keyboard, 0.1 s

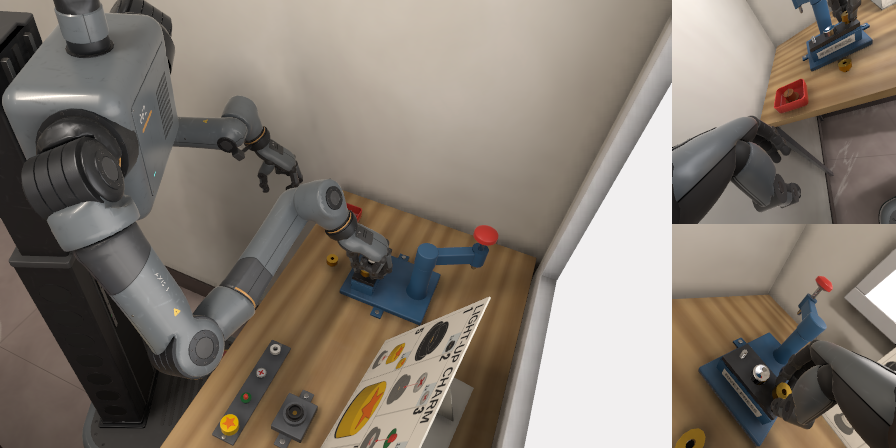R 119 855 718, 0 100 2, 99 0 -16, 17, tips 16 30 123, 25 63 124, 6 64 124, -13 42 57. L -90 888 994, -10 99 -1, -99 -10 -7, 40, tips 17 -18 123, 26 -75 124, 6 -75 125, -13 -40 67. Base. Camera 932, 5 71 70, 100 -6 0

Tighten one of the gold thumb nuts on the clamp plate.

R> e10 x14
